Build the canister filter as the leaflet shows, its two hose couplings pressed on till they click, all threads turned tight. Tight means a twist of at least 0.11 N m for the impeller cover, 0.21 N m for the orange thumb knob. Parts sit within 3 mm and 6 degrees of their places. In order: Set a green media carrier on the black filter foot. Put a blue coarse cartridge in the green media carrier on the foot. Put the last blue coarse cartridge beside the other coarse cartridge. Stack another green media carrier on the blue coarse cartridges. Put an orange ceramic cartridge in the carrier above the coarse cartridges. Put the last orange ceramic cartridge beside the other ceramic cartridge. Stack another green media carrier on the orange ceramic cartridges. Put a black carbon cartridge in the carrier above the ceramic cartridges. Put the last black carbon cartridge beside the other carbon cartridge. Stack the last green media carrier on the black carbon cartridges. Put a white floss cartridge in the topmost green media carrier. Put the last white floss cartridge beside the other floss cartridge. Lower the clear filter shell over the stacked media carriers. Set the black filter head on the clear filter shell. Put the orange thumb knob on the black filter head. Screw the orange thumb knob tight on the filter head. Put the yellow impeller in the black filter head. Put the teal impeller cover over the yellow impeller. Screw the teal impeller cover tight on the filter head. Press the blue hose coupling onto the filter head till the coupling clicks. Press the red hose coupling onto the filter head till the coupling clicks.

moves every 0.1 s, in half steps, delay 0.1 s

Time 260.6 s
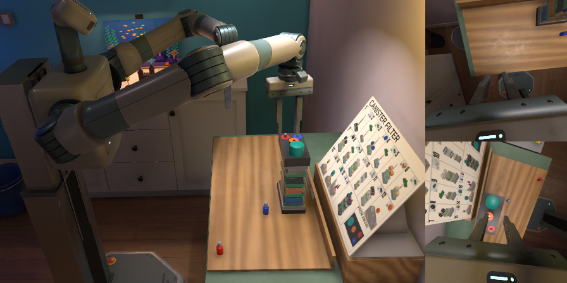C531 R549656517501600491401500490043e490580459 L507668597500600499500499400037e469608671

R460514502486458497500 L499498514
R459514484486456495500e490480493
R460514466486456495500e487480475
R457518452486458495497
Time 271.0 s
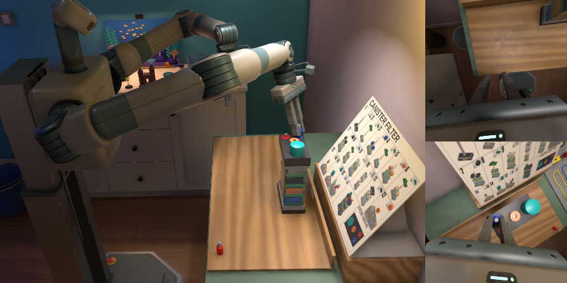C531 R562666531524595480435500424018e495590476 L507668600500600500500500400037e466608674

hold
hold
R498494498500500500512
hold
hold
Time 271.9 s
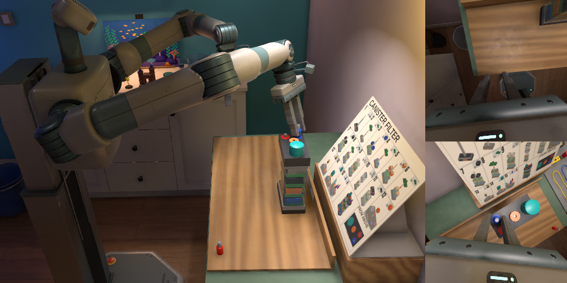C531 R562665531523595480435500424030e495589476 L507668600500600500500500400037e466608674

R484444509
R476444507502498502500
R464458502502494502500
R448484493502486504500
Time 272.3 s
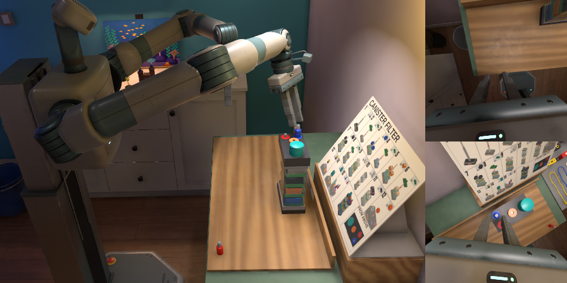C531 R559656532523595480436500424030e494585477 L507668600500600500500500400037e466608674

R425510482502478504500
R407530475504470506500
R392546468506466508500
R388554460507462510500
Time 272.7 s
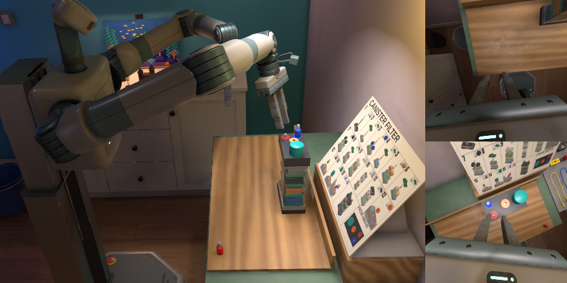C531 R549657530524596484444500417030e492581467 L507668600500600500500500400037e466608674

R387560450505460512500
R395562437503460512500
R402564427503458514500e485532395
R412564418503458514500e478534391
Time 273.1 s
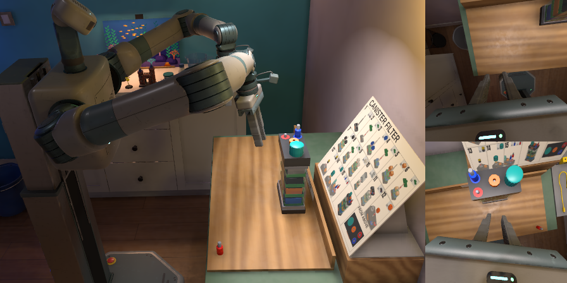C531 R528669521521597493468500405030e490584448 L507668600500600500500500400037e466608674

R419564410503458514500
R425564404503460512503
R433562399501460512500
R439560395501462512500
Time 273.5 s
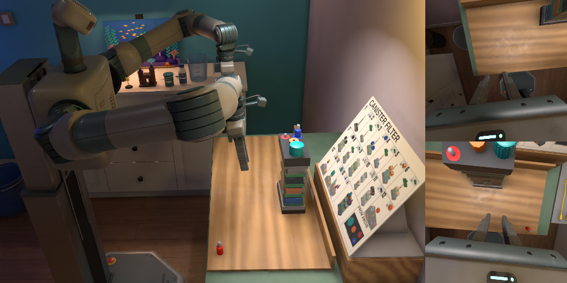C531 R515680505515599499493500400033e485590429 L507668600500600500500500400037e466608674

R442562393499462512500
R444560391499462512500e445548401
R444560391499460510500e439544407
R446560391499462510500e435542413
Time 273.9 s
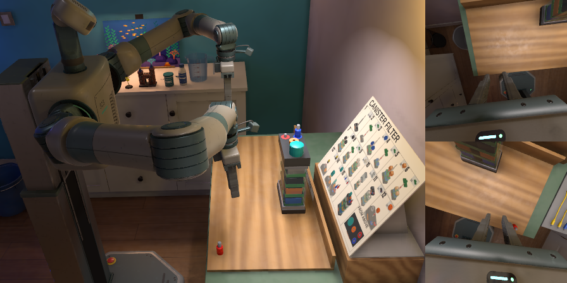C531 R505691487508600501517500401033e477599410 L507668599500600500500500400037e466608674

R446560391497462510500
R451560398497464510500
R457558410496468508500
R467554434496476506500
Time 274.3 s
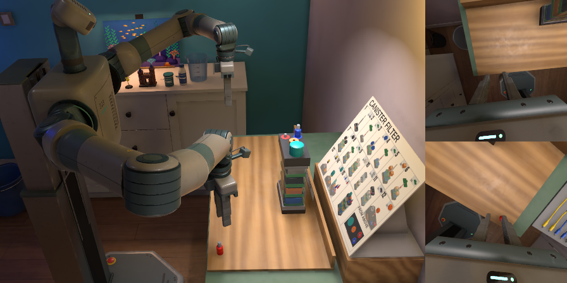C531 R497702468502600501539500408033e465607394 L507668599500600500500500400037e466608674

R478546459
R489532481498494502500
hold
R498504498
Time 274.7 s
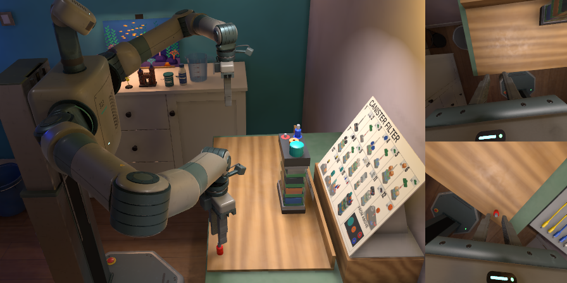C531 R493710461500600500546500411033e459612389 L507668599500600500500500400037e466608674

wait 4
R500498502
hold
hold
hold
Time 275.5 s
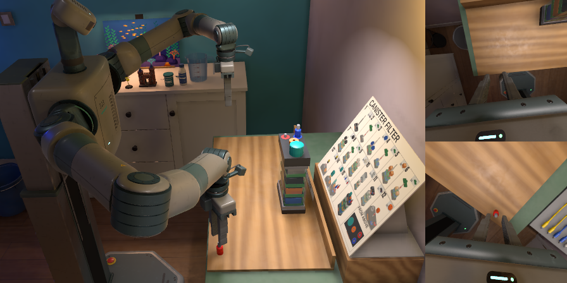C531 R493710461500600500546500411033e460613389 L507668599500600500500500400037e466608674

R498512502
R498528502e510510505
R498546502e517522511
R500556500e519528513
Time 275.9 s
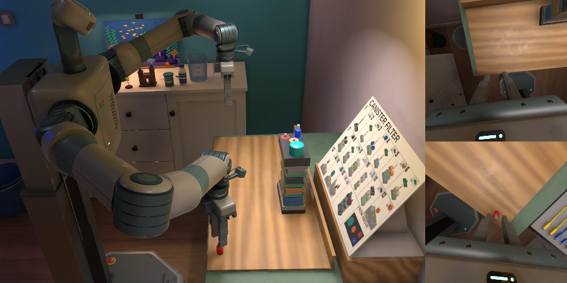C531 R493712461500600500546500411033e460614389 L507668599500600500500500400037e466608674

R498554500
R498544500
R498526500
hold
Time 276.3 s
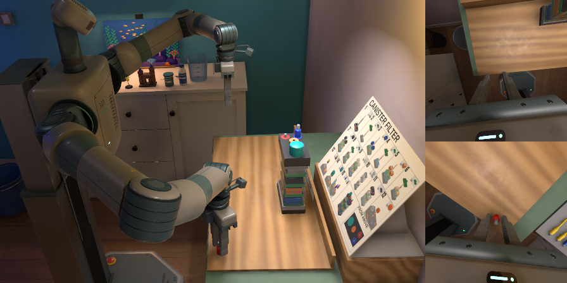C531 R493721461499600500546500411033e463618391 L507668599500600500500500400037e466608674

hold
R498498500500500498478
hold
hold
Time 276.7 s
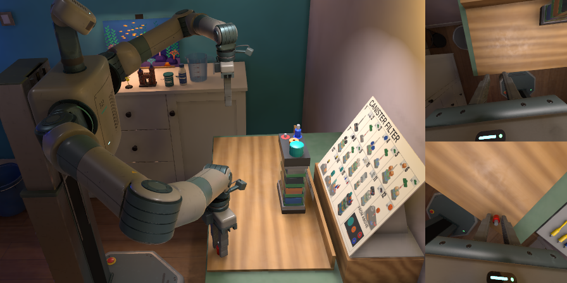C531 R493723461500600500546500411019e463619391 L507668599500600500500500400037e466608674

hold
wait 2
R498484500
R500466502
R511442513500498500500
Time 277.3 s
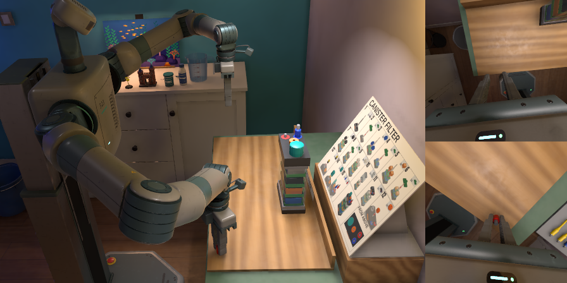C531 R493722461500600500546500411019e463619391 L507668599500600500500500400037e466608674

R522424529e519454521
R539412548
R551406563500496500500
R560408575
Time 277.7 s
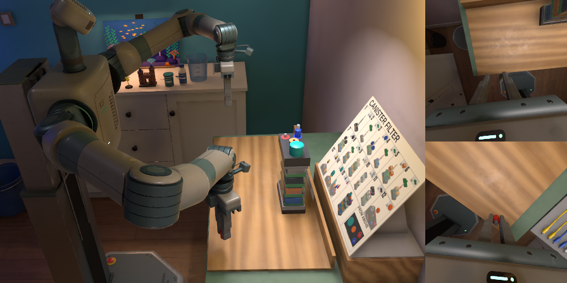C531 R498709467500600500547500412019e465612393 L507668599500600500500500400037e466608674

R564412581500496500500
R566416585500496500500e558450581
R569416587500496500500e557450587
R569418587500496500500
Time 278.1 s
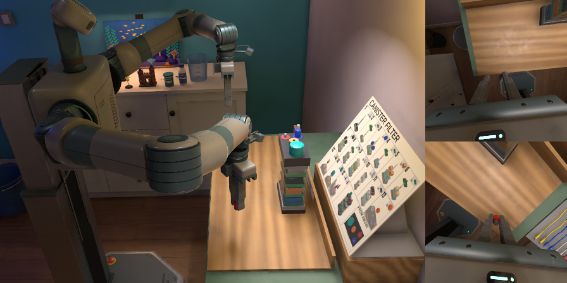C531 R508695479500600500549500413019e474603405 L507668599500600500500500400037e466608674

R568418585500496500500
R568420585500496498500
R568418585500496498500
R568418585502496498500
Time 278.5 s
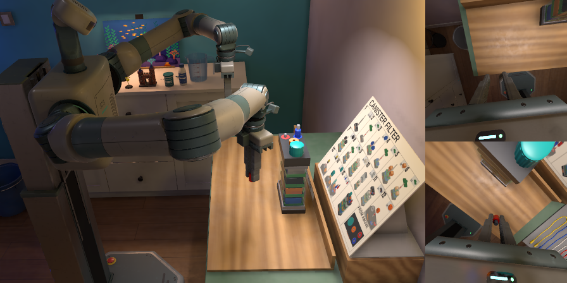C531 R522679496500600499551500414019e483596420 L507668600500600500500500400037e466608674

R569418587502496498500
R568420585502496498500
R568420585500494498500e530472611
R570422584e526476617
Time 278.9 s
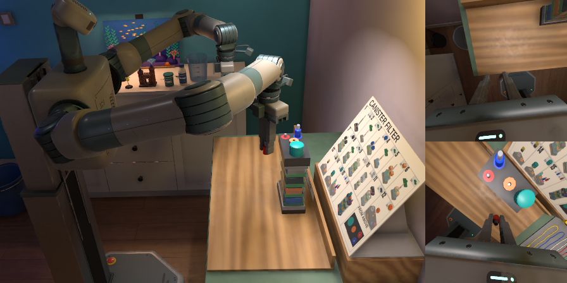C531 R535666511500600500554500416019e489591437 L507668600500600500500500400037e466608674

R568428585500496498500e524482623
R564444579500496498500
R556462569500496498500
R541490550
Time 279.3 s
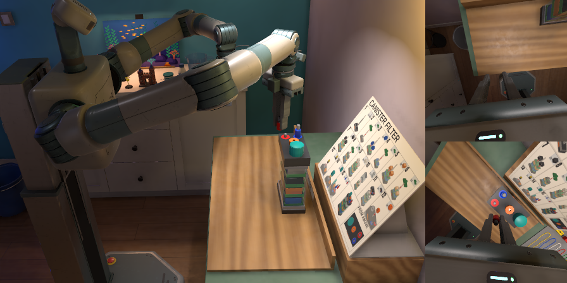C531 R547654526499600500556500417019e493587457 L507668600500600500500500400037e466608674

R526512529
R511520511
R502518502
R498510498
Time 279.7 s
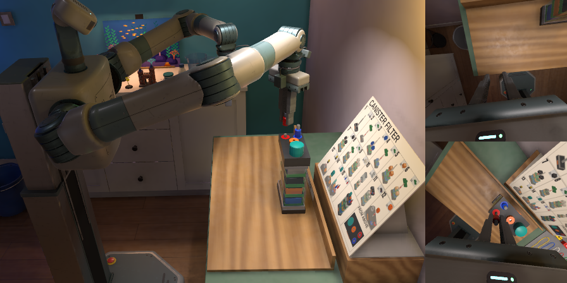C531 R552655532500600499556500417019e495589467 L507668600500600500500500400037e466608674

hold
hold
hold
hold
hold
